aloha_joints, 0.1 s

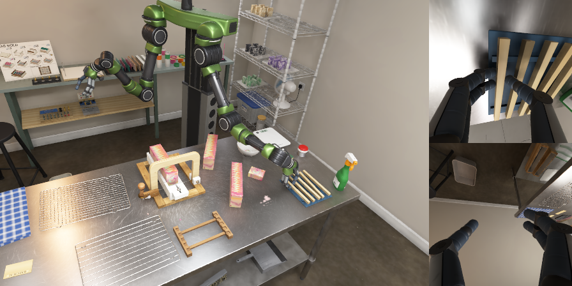R joints 5 10 136 -38 -101 -103, 548 -317 301, 64 0 -77, 0 100 0, 79, tips 0 -48 146, 12 48 147, -12 48 147. L joints 84 29 62 -51 -73 -95, 35 847 31, -16 20 -97, -91 34 22, 14, tips 0 16 145, 12 -15 147, -12 -15 147. Torso joints 729. Base. Camera 1222 1229 1078, -64 -51 -58, -66 74 8
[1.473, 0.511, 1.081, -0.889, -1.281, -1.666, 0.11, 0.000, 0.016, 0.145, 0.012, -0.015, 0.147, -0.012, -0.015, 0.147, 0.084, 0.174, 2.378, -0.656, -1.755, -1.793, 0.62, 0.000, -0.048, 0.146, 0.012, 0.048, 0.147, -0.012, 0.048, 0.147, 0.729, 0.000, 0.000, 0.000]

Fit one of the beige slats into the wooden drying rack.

[1.475, 0.512, 1.074, -0.890, -1.276, -1.663, 0.00, 0.000, 0.016, 0.146, 0.012, -0.016, 0.147, -0.012, -0.012, 0.146, 0.083, 0.174, 2.378, -0.657, -1.756, -1.793, 0.63, 0.000, -0.048, 0.146, 0.012, 0.048, 0.147, -0.012, 0.048, 0.147, 0.729, 0.000, 0.000, 0.000]
